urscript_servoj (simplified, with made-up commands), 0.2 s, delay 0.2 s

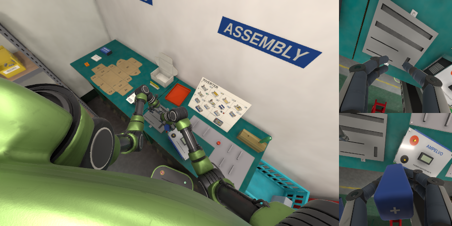R joints -45 10 94 24 -73 140, 404 157 228, 1 -2 -100, -10 -99 2, 35, tips 0 -27 144, 12 25 145, -12 26 146. L joints 20 12 77 39 -101 77, 517 307 149, 0 -1 -100, 5 -100 1, 30, tips 0 24 146, 12 -23 146, -12 -23 146. Torso joints 810. Base. Camera 94 25 1015, 45 18 -87, 36 -93 0
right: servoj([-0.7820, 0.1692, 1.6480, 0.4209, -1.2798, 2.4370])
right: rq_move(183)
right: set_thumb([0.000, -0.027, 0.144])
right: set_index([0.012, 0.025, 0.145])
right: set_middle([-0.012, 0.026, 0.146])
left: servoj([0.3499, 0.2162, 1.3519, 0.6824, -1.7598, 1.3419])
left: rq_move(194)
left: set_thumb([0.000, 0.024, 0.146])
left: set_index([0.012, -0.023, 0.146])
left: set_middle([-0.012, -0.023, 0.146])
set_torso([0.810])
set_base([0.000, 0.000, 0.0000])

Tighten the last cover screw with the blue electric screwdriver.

right: servoj([-0.7715, 0.1703, 1.6500, 0.4644, -1.3201, 2.3557])
right: rq_move(213)
right: set_thumb([0.000, 0.001, 0.134])
right: set_index([0.012, 0.002, 0.137])
right: set_middle([-0.012, 0.003, 0.138])
left: servoj([0.3499, 0.2157, 1.3539, 0.6825, -1.7608, 1.3428])
left: rq_move(193)
left: set_thumb([0.000, 0.025, 0.145])
left: set_index([0.012, -0.023, 0.147])
left: set_middle([-0.012, -0.023, 0.147])
set_base([0.000, 0.000, -0.0002])
